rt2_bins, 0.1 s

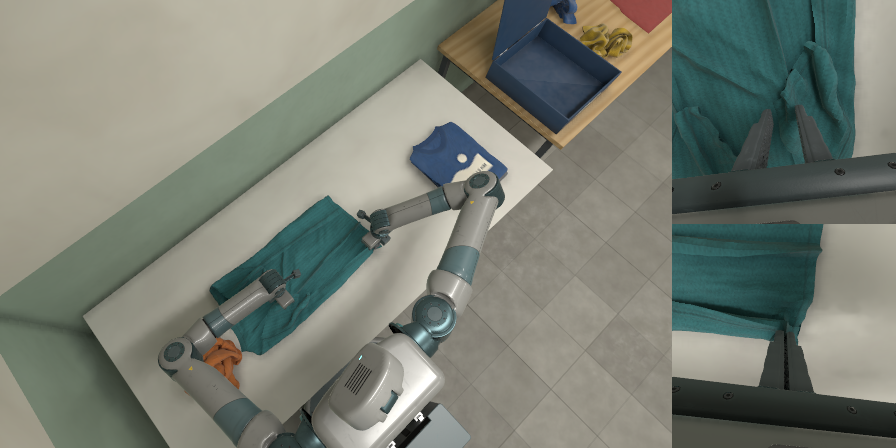R 400 -405 846, 0 0 -100, 0 -100 0, 2. L 483 -1 852, -1 0 -100, -100 1 1, 32. Base. Camera 131 36 2425, 26 -23 -94, -67 -74 -1

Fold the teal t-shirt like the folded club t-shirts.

0 128 128 128 128 128 128 255 128 128 128 128 128 128 190 128 128 128
